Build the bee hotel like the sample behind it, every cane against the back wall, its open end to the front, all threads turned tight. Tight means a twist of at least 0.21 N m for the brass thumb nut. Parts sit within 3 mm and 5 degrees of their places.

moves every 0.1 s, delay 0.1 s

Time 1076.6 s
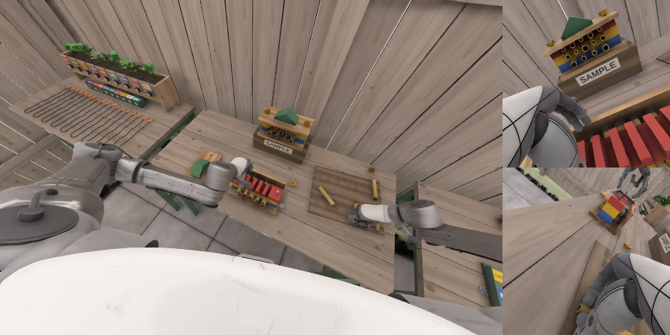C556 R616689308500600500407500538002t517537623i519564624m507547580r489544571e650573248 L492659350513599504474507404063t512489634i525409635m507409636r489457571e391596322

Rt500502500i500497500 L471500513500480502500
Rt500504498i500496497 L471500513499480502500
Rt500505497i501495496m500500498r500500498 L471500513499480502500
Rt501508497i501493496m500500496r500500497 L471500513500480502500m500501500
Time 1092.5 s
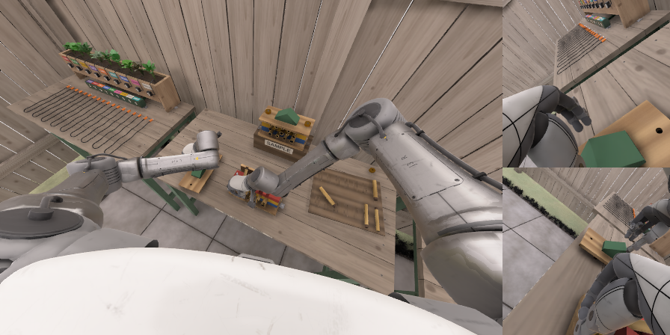C556 R485677335501600501410500544000t519545623i520557624m507547574r489545565e573568327 L433669379496600501593504462063t512489634i525409635m507410636r489457571e390602315

R502495499
R501494499i501498499
R500493499
R500492498
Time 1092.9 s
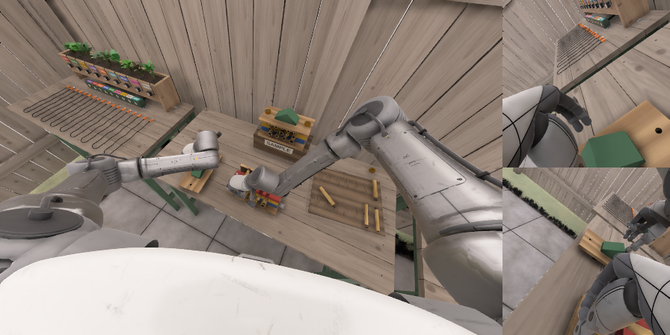C556 R484675335501600500411500545000t519544622i520557624m507547574r489544565e573567327 L433669378496600501593504462063t512489634i525409635m507410636r489457571e390602315

R500491497
R500489497e496488503
R500489497e496488503
R500493497e499495501
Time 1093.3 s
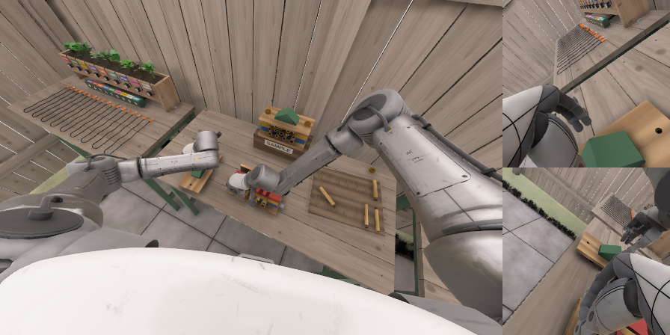C556 R484672334500600500411500545000t519544622i520557624m507547574r489544565e572564328 L433669378496600501593504462063t512489634i525409635m507410636r489457571e390602315

Re500499500
hold
hold
R500489498
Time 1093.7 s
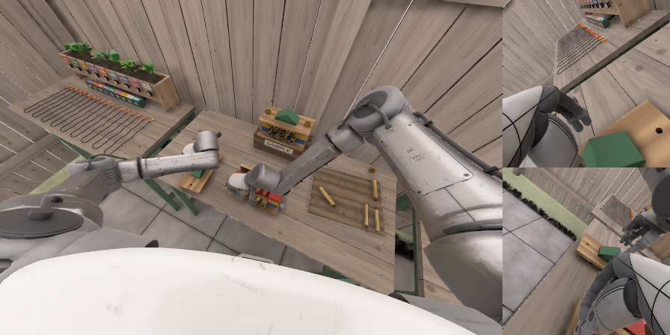C556 R484671334500600500411500545000t519544622i520557624m507547574r489544565e572562328 L433669378496600501593504462063t512489634i525409635m507410636r489457571e390602315

R501477497
R506464494
R515459491t500502500
R534469492t500500499i500500499m500500501r500500502e531470496
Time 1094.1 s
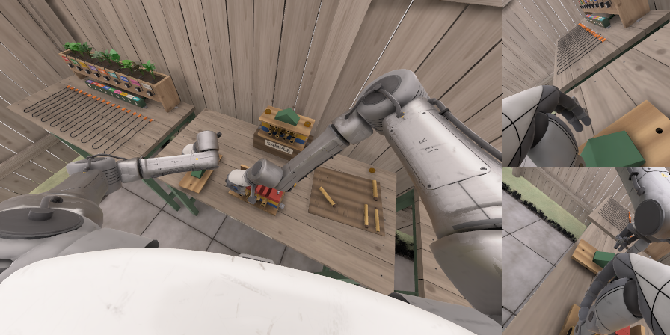C556 R486660333500600500411500545000t519544622i520557624m507547574r489544565e573554329 L433669378496600501593504462063t512489634i525409635m507410636r489457571e390602315

R554485496500499500500t500498500i500503500m500500504r500499504e549483489
R565496499t499493500i499508500m499500506r500499506
R568499500t499496501i499504501
R567500499t499494500i499505500
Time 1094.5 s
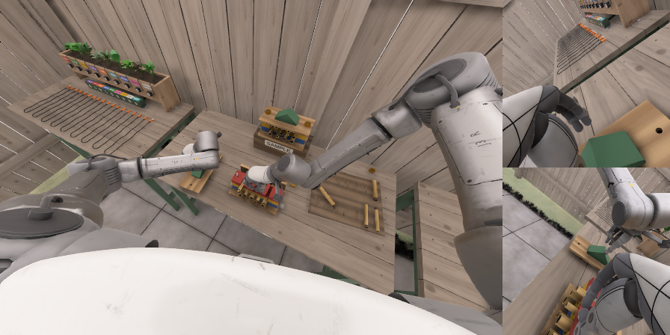C556 R507654332500600501410500544000t518541622i520562624m507547578r489543570e592546325 L433669378496600501592504462063t512489634i525409635m507410636r489457571e390602315

R566499499499499500500i499503500m500500501
R565499498t499495500i499505500
R565500498500499499500t500498500i499503500
R565501495t499497500i499503500
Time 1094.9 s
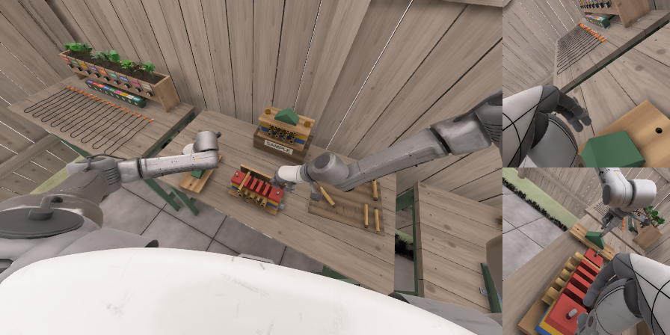C556 R534654331500600501410499543005t517535622i519567624m506547580r489543571e617545311 L433669378496600501592504462063t512489634i525409635m507410636r489457571e389602315

R565503492i500502500 L500499499
R564505488499499500500i500502500
R563507485
R561509482500499500500
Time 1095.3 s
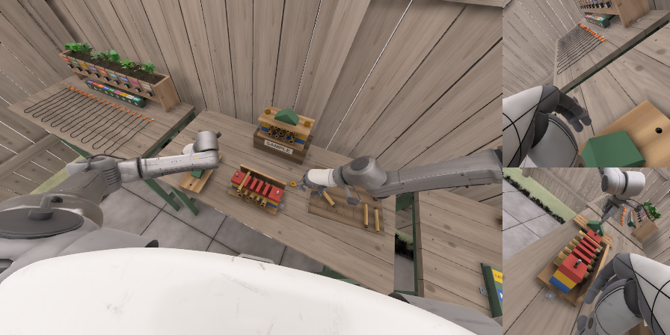C556 R560656328500600500409500542009t517533622i518569624m507547580r489543571e637546291 L432669378496600501592504462063t512489634i525409635m507410636r489457571e389602315

R560511479500499500500
R560512478e523512448 Le502501502
R560512478499499499500e518511451 Le502501502
R559512477499498499500e513510456
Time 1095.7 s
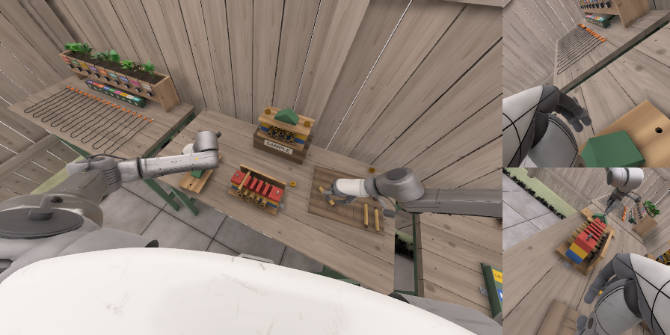C556 R586660320500600501409500541009t517533622i518569624m507547580r489543571e649549268 L432669378496600501592504462063t512489634i525409635m507410636r489457571e389602315

R559512477e509506463
R559512477500499500500e507505467
R559512478e505505473
R558512478500499500500e503504479 Le501501502
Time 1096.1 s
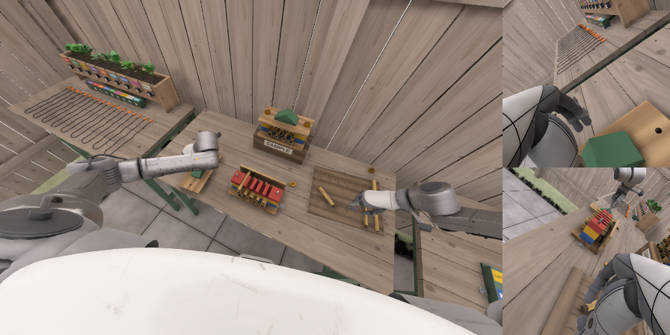C556 R611665311500600500408500539009t517533622i518570624m507547580r489543571e653551250 L432669379496600501592504462063t512489634i525409635m507410636r489457571e389601315

R557512479500499500500
R550521480500499499500
R539530484500499499500
R522531491
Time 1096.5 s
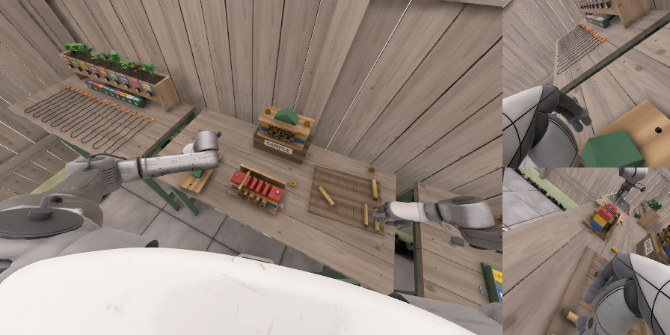C556 R633673302499600500407499538009t517533622i518570624m507547580r489543571e654555242 L432669379496600501592504462063t512489634i525409635m507410636r489457571e389602316

R508527496
R500515499
hold
R498499499
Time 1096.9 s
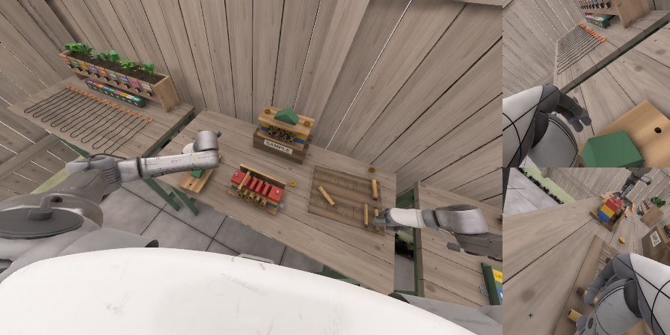C556 R637682301499600500407499537009t517533622i518570624m507547580r489543571e653564243 L432669379496600501592504462063t512489634i525409635m507410636r489457571e389602315

hold
hold
hold
R498499500
hold
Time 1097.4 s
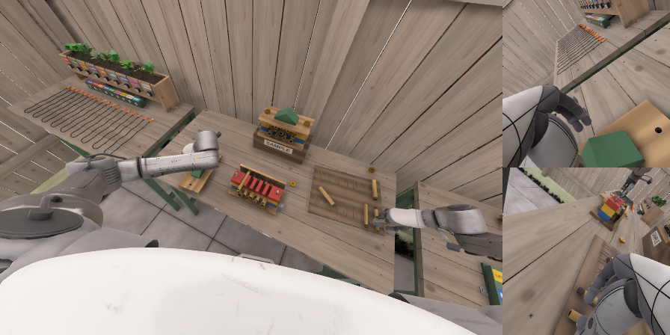C556 R637682301500600500407500537009t517533622i518570624m507547580r489543571e653564244 L432669379496600501592504462063t512489634i525409635m507410636r489457571e389602315

hold
hold
R495503493
R493509487500499500500
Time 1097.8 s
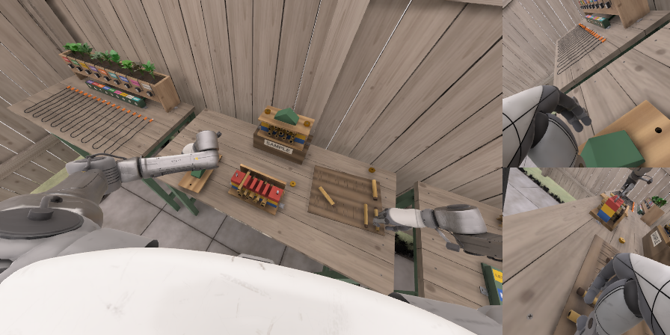C556 R637682301500600500407500537009t517533622i518570624m507547580r489543571e653564244 L432669379496600501592504462063t512489634i525409635m507410636r489457571e389602315

R494514488
R498515496
R500511503
R501506508
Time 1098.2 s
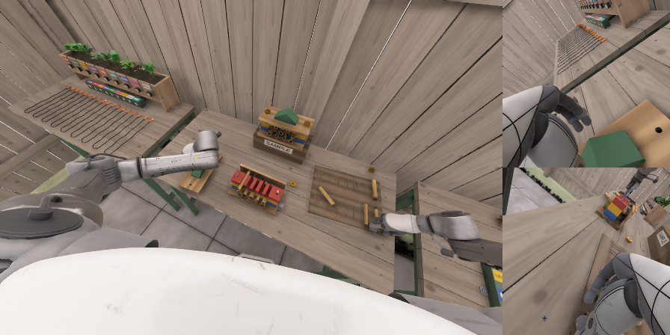C556 R636688298500600500407500537009t517533622i518570624m507547580r489543571e652567243 L432669379496600501592504462063t512489634i525409635m507410636r489457571e389602316

R502503509
R502502507
R500501503
hold
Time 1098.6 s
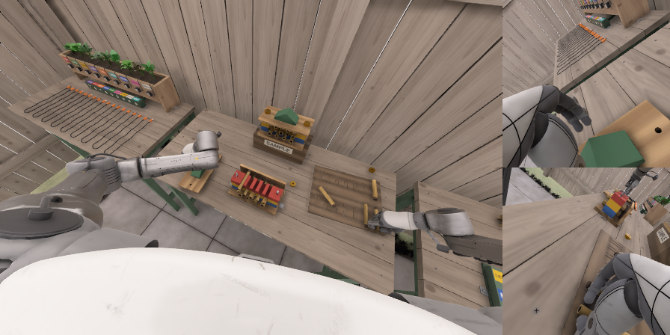C556 R637690301500600500407500536009t517533622i518570624m507547580r489543571e651570245 L432669379496600501592504462063t512489634i525409635m507410636r489457571e389602315

R499499499
Rt500501500
Rt501504500i500496500
hold
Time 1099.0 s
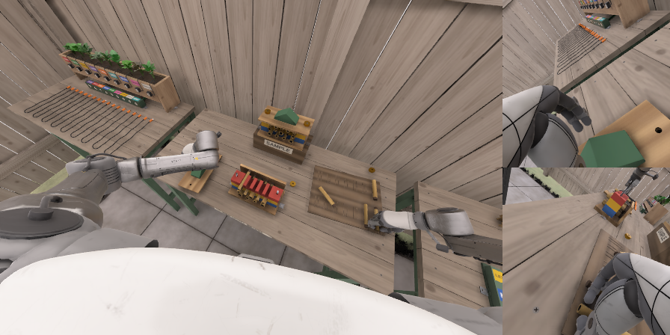C556 R637690301500600500407500536009t517533622i518569624m507547580r489543571e651571246 L432669379496600501592504462063t512489634i525409635m507410636r489457571e389602315

Rt501504500
Rt500504500i500496500
Rt500504500
Rt500504500i500496500
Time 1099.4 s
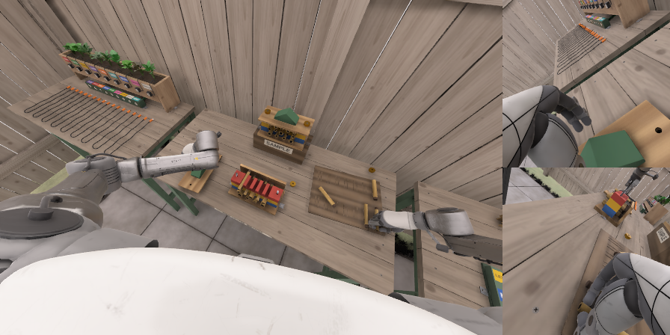C556 R637690301500600500407500536002t518538622i519565624m507547580r489543571e651571246 L432669379496600501592504462063t512489634i525409635m507410636r489457571e389602315

Rt500501500i500499499
Rt501504498i501495497m500500498r500501498
Rt502508497i502491495m500500496r500500497
Rr500500497
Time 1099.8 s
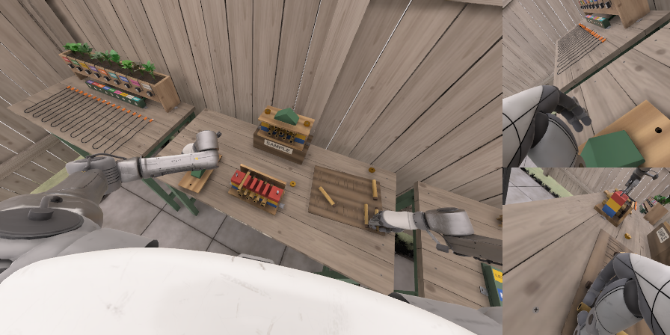C556 R637690301500600500407500536000t518539622i519564623m507547579r489544570e651571246 L432669379496600501592504462063t512489634i525409635m507410636r489457571e389602315

Rt502509497m500500497r500500497
Rt500509497i501491497m500500497r500500497
Rt500509497m500500497r500500497
Rt500508497m500500497r500500497
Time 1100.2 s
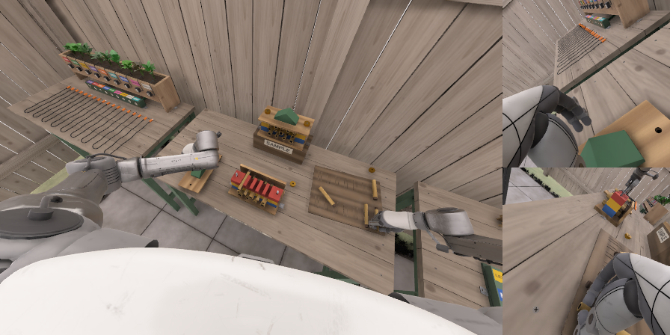C556 R637690301500600500407500536000t518540622i519563623m507547574r489544566e651571246 L432669379496600501592504462063t512489634i525409635m507410636r489457571e389602315

R499497500t501509497m500500497r500501497
R499489500
R498478500t501509497m500500497r500501497
R490466501
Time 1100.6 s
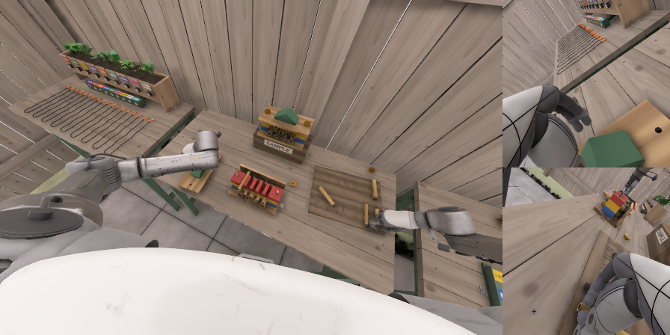C556 R637687301500600500407500536000t518540622i519563624m507547571r489544563e652569245 L432669379496600501592504462063t512489634i525409635m507410636r489457571e389602315

R478459505500501500500
R461465510500502500500t501509497m500501498r500501499
R448475514t501509496
R441481515500502501500
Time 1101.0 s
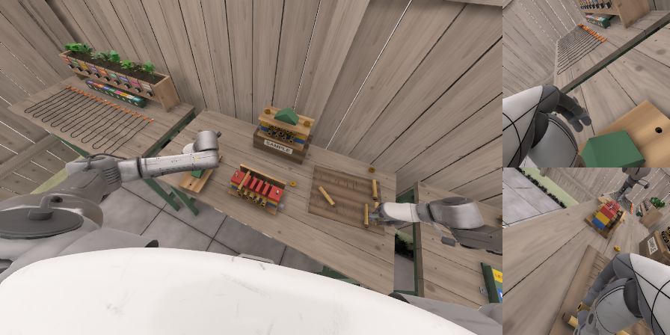C556 R625673305501600500408501538000t518540622i519563624m507547568r489545561e654557243 L432669379496600501592504462063t512489634i525409635m507410636r489457571e389602316

R441481516500502501500
R441482516500502501500t501509497m500501500r500501499e496493527
R440482516500502501500t501509497
R440482516500502501500t501509497
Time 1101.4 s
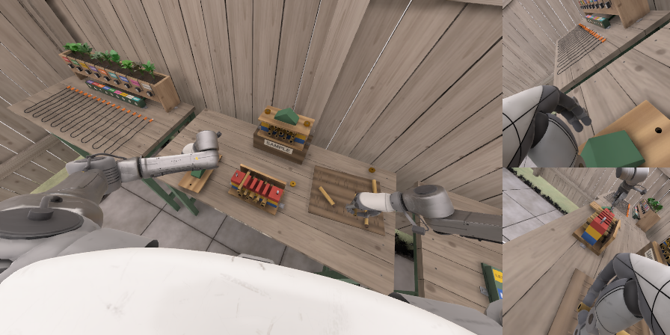C556 R601666311500600500409500541000t518540622i519563624m507548568r489546560e653553251 L432669379496600501592504462063t512489634i525409635m507410636r489457571e389602315

R440482515500502500500t501509497
R441483515500502500500t501509496
R441483516500502500500t501509496
R441484515500502501500t501509496
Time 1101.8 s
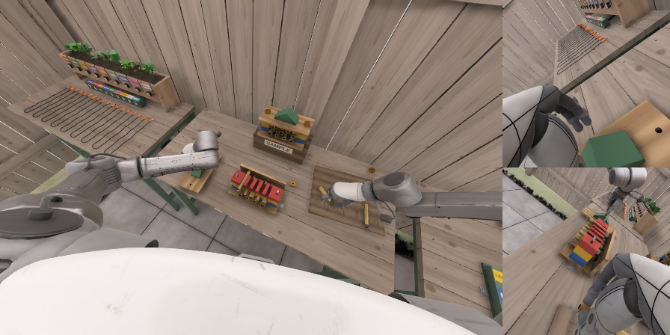C556 R577659318500600500410500544000t518540622i519563624m507549568r489547560e649549268 L432669379496600501592504462063t512489634i525409635m507410636r489457571e389602315

R440484514500502501500t501509497
R439487512500502500500t501509497
R438489512t501509497
R438492511501501500500t501509496
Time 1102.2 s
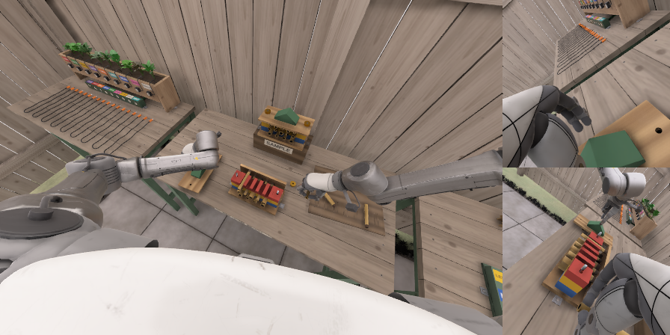C556 R552654324500600499411501546000t518540622i519563624m507549568r489547560e636544291 L432669378496600501593504462063t512489634i525409635m507410636r489457571e389602315

R438494510t501509496
R438496508501501501500t501509496
R438497507501502501500t500509497e447504540
R437498507t500509497
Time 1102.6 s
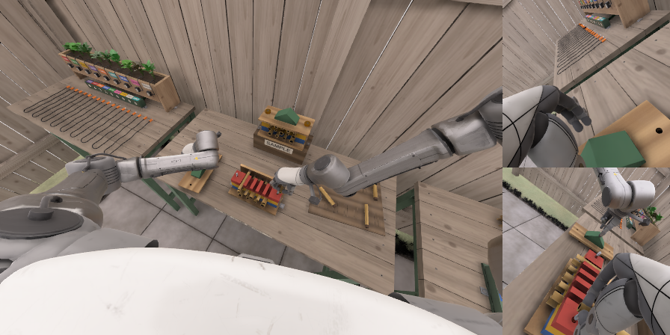C556 R526652329500600499412500548000t518540622i519563624m507549568r489547560e617544311 L432669378496600501593504462063t512489634i525409635m507410636r489457571e389602315

R439501507501501500500t500509497
R449513506t500509496
R462525504t500509496
R479529502t500509496
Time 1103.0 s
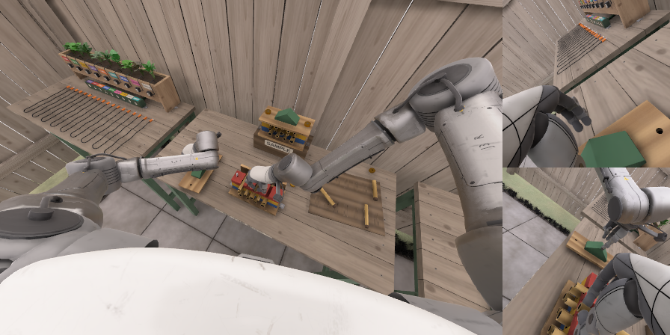C556 R503656332501600500413501549000t518540622i519563624m507549568r489547560e595547324 L433669378496600501593504462063t512489634i525409635m507410636r489457571e390602315

R493525500t500509497e492528500
R501515499t500509497e500517498
Rt500509497e501506499
Rt500509496
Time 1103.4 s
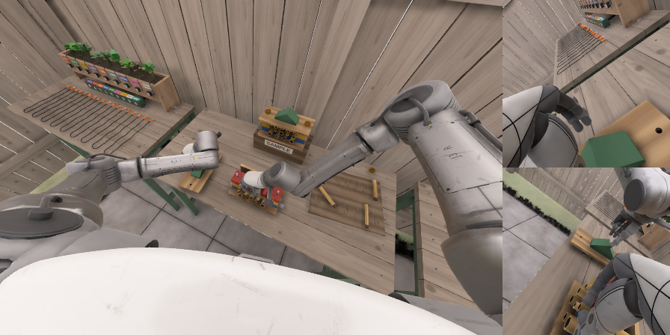C556 R499664332500600500413500549000t518540622i519563624m507549568r489547560e588558325 L433669378496600501592504462063t512489634i525409635m507410636r489457571e389602315

Rt500509496
Rt500509496
Rt500509496
R502499499t500509497
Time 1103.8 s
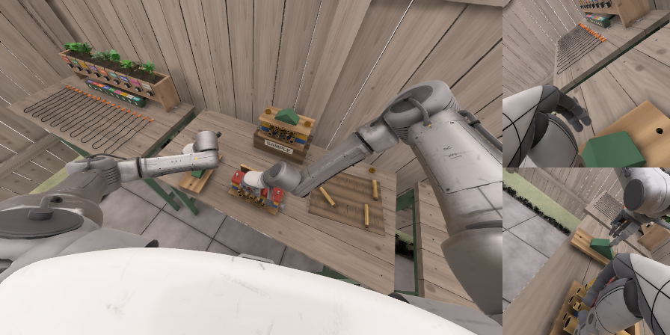C556 R499664332500600500413500549000t518540622i519563624m507549568r489547560e589558325 L433669378496600501593504462063t512489634i525409635m507410636r489457571e390602315

R503499498t500509497
Rt500509497
Rt500509496
R501500499t500509496
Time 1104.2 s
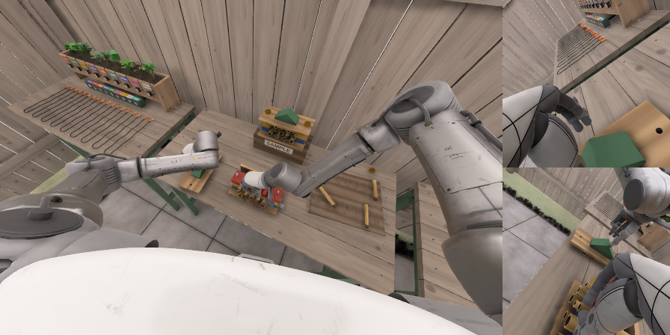C556 R500664332500600500413500549000t518540622i519563624m507549568r489547560e589558325 L433669378496600501593504462063t512489634i525409635m507410636r489457571e389602315

Rt500509496
R501502499t500509496
R503508500500499500500t500509497
R504512501500498500500t500509497
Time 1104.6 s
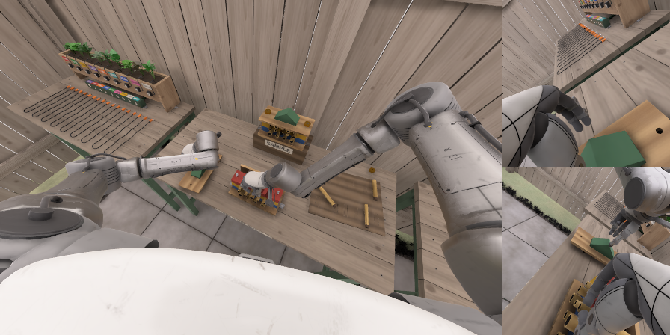C556 R500665332500600500413500549000t518540622i519563624m507549568r489547560e589558325 L433669378496600501593504462063t512489634i525409635m507410636r489457571e390602315

R505511504500498500500t500509497
R504507505t500505498i501495498
R503503503t500501500i500499500
Rt500499500i500501500
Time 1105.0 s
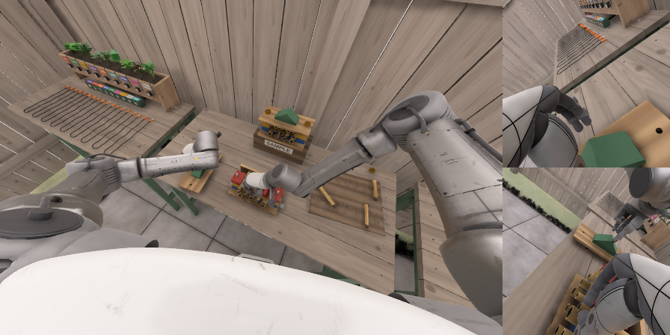C556 R501670334500600500412500547000t518540622i519563624m507549568r489547560e590562324 L433669378496600501592504462063t512489634i525409635m507410636r489457571e389602315

hold
Rt500499500i500501500
Rt500499500i500501500
Rt500497500i500503500
